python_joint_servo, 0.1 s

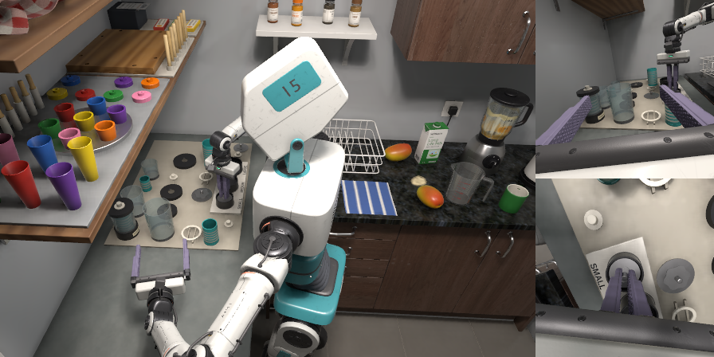R joints 97 55 -107 120 -93 78 -15, 387 -230 71, 1 0 -100, 98 -19 1, 11. L joints 88 83 -126 118 -146 -39 -151, 422 172 188, 47 -88 0, -88 -47 0, 128. Torso joints 398. Base. Camera -104 815 1105, 22 -74 -64, -96 -29 1
right.servo_j([1.694, 0.968, -1.867, 2.100, -1.617, 1.366, -0.254])
right.gripper.move(0.011)
left.servo_j([1.534, 1.451, -2.205, 2.055, -2.544, -0.678, -2.642])
left.gripper.move(0.128)
torso.move(0.398)
base.move(0.000, 0.000, 0.000)

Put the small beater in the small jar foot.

right.servo_j([1.679, 0.967, -1.873, 2.098, -1.635, 1.353, -0.251])
right.gripper.move(0.009)
